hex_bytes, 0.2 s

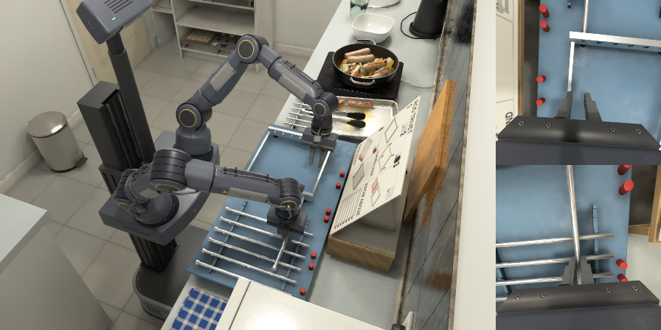R 73 1067 701, 3 100 6, 92 0 -39, 9. L 190 1035 979, -8 98 -19, -92 0 38, 22. Base. Camera 1164, -3 73 69, 100 5 0

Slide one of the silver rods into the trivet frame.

8A680580B800800800FFF800800800800800800CD2800800800
